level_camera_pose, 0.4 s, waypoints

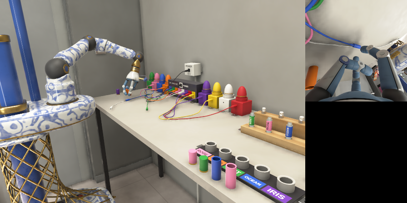R -178 316 1410, -31 91 -27, -70 -41 -58, 31, tips 0 29 102, 18 11 147, -18 10 147. Base. Camera 360, -2 26 97, 100 7 0
R455579602469591473430459442031t500500500i500500500m500500500 B500500500

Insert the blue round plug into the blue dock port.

R455587602469591473429459443031
